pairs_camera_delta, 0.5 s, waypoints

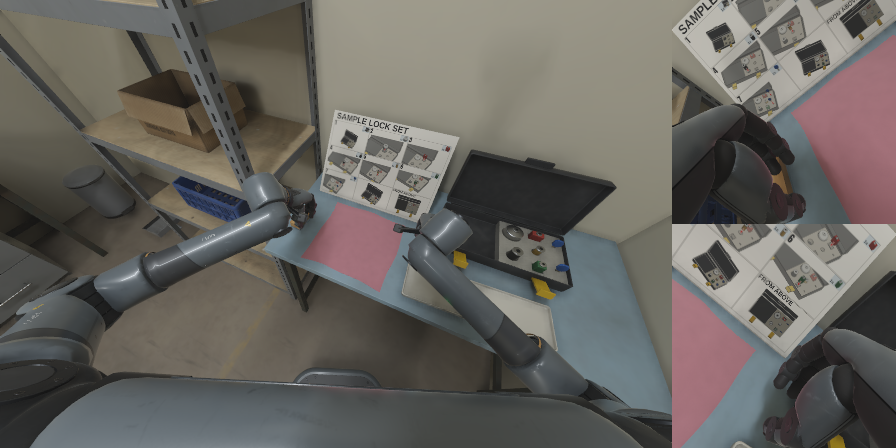R 245 48 660, 1 60 80, 38 -74 55, 29, tips 17 24 123, 26 70 124, 6 70 124, -13 40 67. L -95 -15 680, 0 62 79, -42 71 -56, 31, tips 17 -23 124, 26 -70 125, 6 -70 125, -15 -71 121. Base. Camera 644, 0 -61 -79

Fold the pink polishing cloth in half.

R: position x=-71 y=+17 z=+41 rotation rx=+0.0 ry=-0.7 rz=+0.0 grip=-1 thumb thumb_x=+0 thumb_y=+0 thumb_z=+0 index index_x=+0 index_y=+0 index_z=+0 middle middle_x=+0 middle_y=+0 middle_z=+0 ring ring_x=+0 ring_y=+0 ring_z=-1 | L: position x=+58 y=+4 z=+77 rotation rx=+0.5 ry=+3.9 rz=+4.9 grip=-1 thumb thumb_x=+0 thumb_y=+0 thumb_z=+0 index index_x=+0 index_y=+0 index_z=+0 middle middle_x=+0 middle_y=+0 middle_z=+0 ring ring_x=+0 ring_y=+0 ring_z=+0 | base forward=+0 left=+0 turn_left=+0.0
